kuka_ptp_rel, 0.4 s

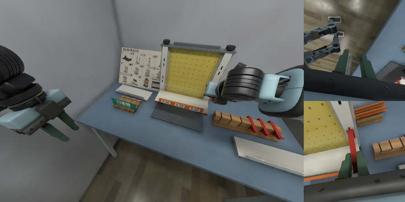R joints 127 54 -92 122 50 -90 89, 571 -281 223, 65 -25 -72, -36 -93 0, 13. L joints 109 64 -56 128 -70 102 -35, 378 251 242, -8 -21 -97, 97 -22 -3, 28. Torso joints 337. Base. Head 0 43. Camera 220 0 522, 73 0 -69, 0 -100 0

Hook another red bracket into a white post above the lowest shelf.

R: PTP_REL {A1 0.05, A2 -0.19, A3 -0.01, A4 -0.21, A5 0.32, A6 -0.26, A7 -0.20}
R: GRIP(31.9)
L: PTP_REL {A1 0.00, A2 -0.07, A3 -0.03, A4 -0.07, A5 -0.04, A6 0.02, A7 -0.01}
